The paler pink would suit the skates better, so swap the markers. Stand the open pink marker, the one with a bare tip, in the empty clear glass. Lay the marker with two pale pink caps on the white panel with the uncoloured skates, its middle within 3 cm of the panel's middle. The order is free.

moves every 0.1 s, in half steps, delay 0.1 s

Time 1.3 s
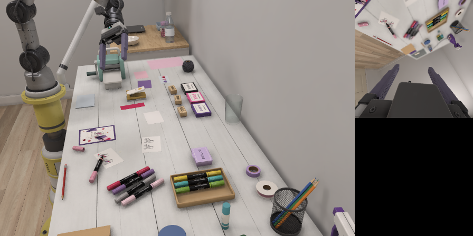C531 R444594500504555416587457476080e379521555

hold
R496508497
R491522492
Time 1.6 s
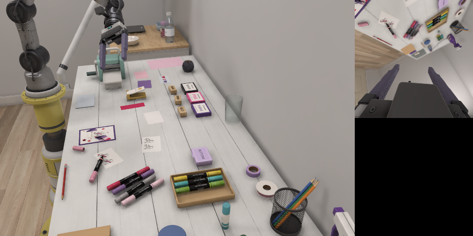C531 R444594500504555416587457476080e379521555

R487542485501498504500
R482562480502496509500
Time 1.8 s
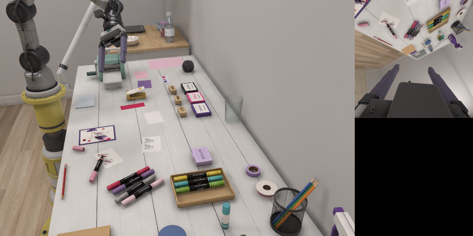C531 R442597498504555417587457476080e380521555

R475580474505496513500
R471592471508494518460
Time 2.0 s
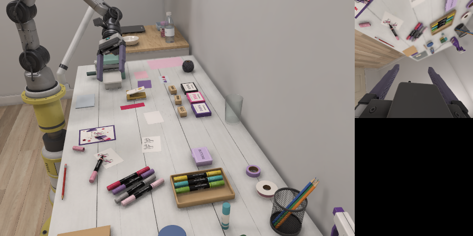C531 R440605496503556417589461477080e382523554

R470596469510492522460
R472598468512490523467
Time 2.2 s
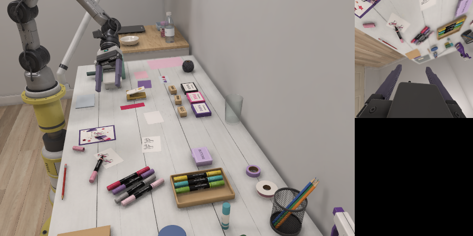C531 R437615492501559419592469478059e386525552

R474600466512490523500
R474600466510490520500
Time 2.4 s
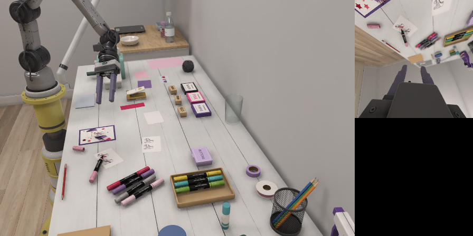C531 R434626489498562422596478480033e391528549

R476598466510488520500
R478598467512488521500
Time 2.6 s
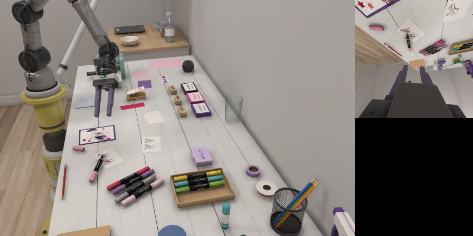C531 R431637485496565424598487483033e397533544

R482592470511490517500
R487582473508492512500
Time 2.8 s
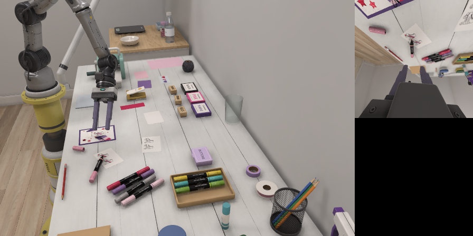C531 R430646482494567426599494486033e402538539

R492564478505496507500
R495544483502498502500
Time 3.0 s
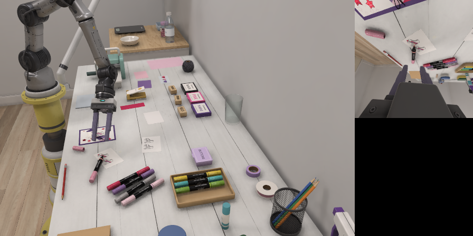C531 R428657478493569428599500490033e407544535

R498526491
R501512496
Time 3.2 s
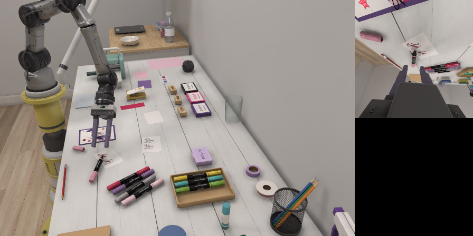C531 R427661477493569428600500490033e409548532

hold
hold
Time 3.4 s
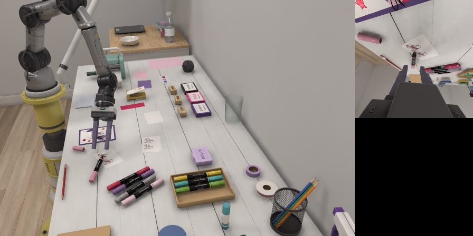C531 R428662476493569428600500490033e410550531

hold
R498508498
R497520495
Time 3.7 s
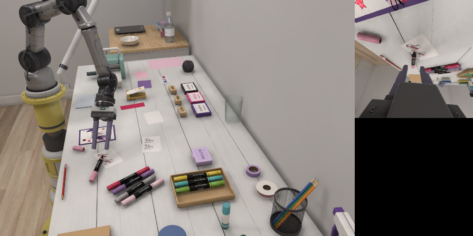C531 R428662476493569428600500490033e410550531

R496532489
R499540487
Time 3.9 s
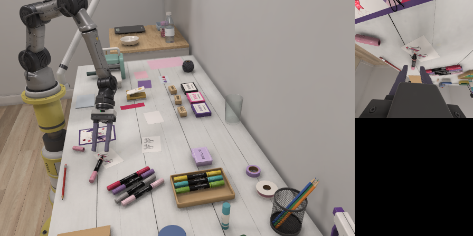C531 R427665475493569428600500490033e411551531

R498536489
R498526491
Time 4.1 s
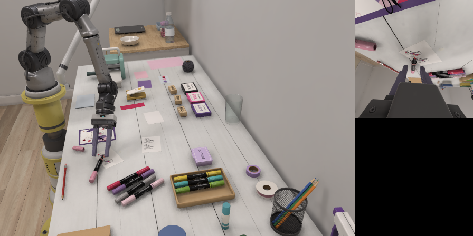C531 R427668474493569428600500490033e412555529

R500518492
R499514494
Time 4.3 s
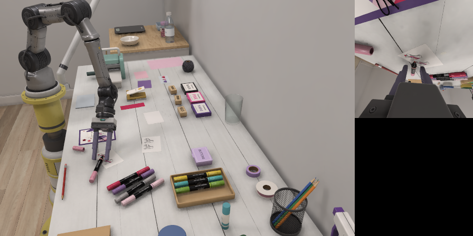C531 R427671473493569428600500490033e413558527

R500508498
hold
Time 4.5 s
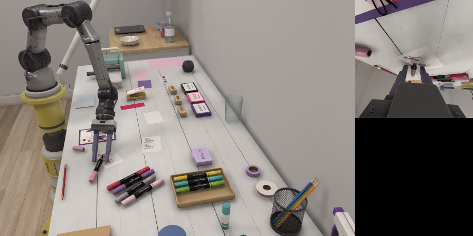C531 R427673472493569428600500490033e414559526

hold
R500502500502500500467
hold
